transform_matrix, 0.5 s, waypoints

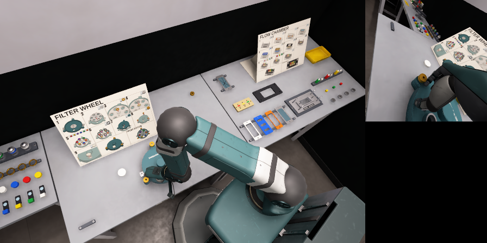R 395 201 902, 0 0 -100, 88 48 0, 23, tips 15 21 124, 15 74 126, 6 44 74. Base. Camera 178 338 1943, 31 -37 -88, -65 -75 9
matrix: -0.481 0.876 0.001 0.395 0.876 0.481 0.001 0.201 0.001 0.001 -1.000 0.902; gripper: 0.023; thumb: 0.015 0.021 0.124; index: 0.015 0.074 0.126; middle: 0.006 0.044 0.074
base: 0.000 0.000 0.000

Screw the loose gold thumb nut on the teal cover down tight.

matrix: -0.551 0.834 0.001 0.384 0.834 0.551 0.002 0.233 0.001 0.002 -1.000 0.902; gripper: 0.022; thumb: 0.015 0.020 0.124; index: 0.016 0.073 0.125; middle: 0.006 0.044 0.075
